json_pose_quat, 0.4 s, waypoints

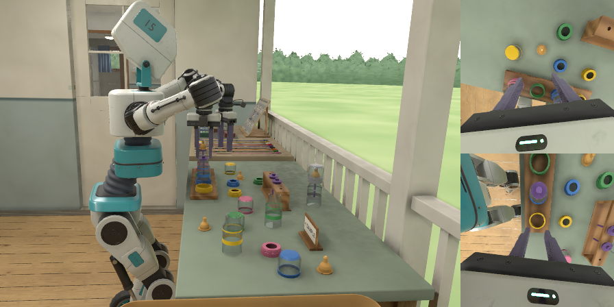R 293 -163 172, 1 1 -100, 96 -28 0, 39. L 432 49 159, 0 1 -100, 23 -97 -1, 78. Base. Camera 24 -1574 493, 25 94 -21, 97 -25 2
{"right": {"position": [0.293, -0.163, 0.172], "rotation": [0.002, -0.799, -0.601, -0.005], "gripper": 0.039}, "left": {"position": [0.432, 0.049, 0.159], "rotation": [0.004, -0.993, -0.117, 0.001], "gripper": 0.078}, "base": [0.000, 0.000, 0.000]}

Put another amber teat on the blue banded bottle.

{"right": {"position": [0.268, -0.306, 0.151], "rotation": [-0.001, -0.838, -0.546, -0.003]}, "left": {"position": [0.451, -0.042, 0.085], "rotation": [0.000, -0.956, -0.294, -0.001]}}
